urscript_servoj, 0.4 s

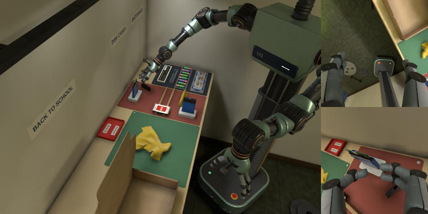R joints -34 65 79 85 -7 100, 418 -640 102, 70 -12 -70, -44 -85 -29, 24, tips 0 -22 129, 12 18 130, -12 20 130. L joints 57 0 58 0 -115 90, 657 236 318, 0 0 -100, 0 -100 0, 126, tips 0 75 145, 12 -74 147, -12 -74 147. Torso joints 849. Base. Camera 1181 444 1090, -49 -56 -67, -78 62 6
servoj([-0.5962, 1.1425, 1.3860, 1.4842, -0.1192, 1.7435]) # right
rq_move(206) # right
set_thumb([0.000, -0.022, 0.129]) # right
set_index([0.012, 0.018, 0.130]) # right
set_middle([-0.012, 0.020, 0.130]) # right
servoj([0.9969, 0.0003, 1.0110, -0.0004, -2.0076, 1.5708]) # left
rq_move(0) # left
set_thumb([0.000, 0.075, 0.145]) # left
set_index([0.012, -0.074, 0.147]) # left
set_middle([-0.012, -0.074, 0.147]) # left
set_torso([0.849])
set_base([0.000, 0.000, 0.0000])

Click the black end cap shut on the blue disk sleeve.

servoj([-0.4923, 1.1491, 1.3640, 1.2151, -0.4630, 2.1683]) # right
set_thumb([0.000, -0.021, 0.130]) # right
set_index([0.012, 0.020, 0.130]) # right
set_middle([-0.012, 0.020, 0.131]) # right
set_base([0.000, 0.000, -0.0001])
